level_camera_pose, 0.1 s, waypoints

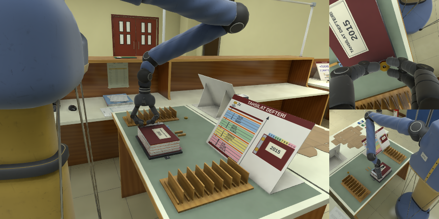R -97 444 1028, 0 100 -1, -100 0 5, 14, tips 0 -21 158, 15 14 160, -15 18 161. Base. Camera 1333, 1 33 94, 100 -3 0
R476611507500600499400500505014t500500500i500500500m500500500 B500500500

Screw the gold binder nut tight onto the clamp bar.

R475611507500600499412500547000t500507497i500495497m500492496
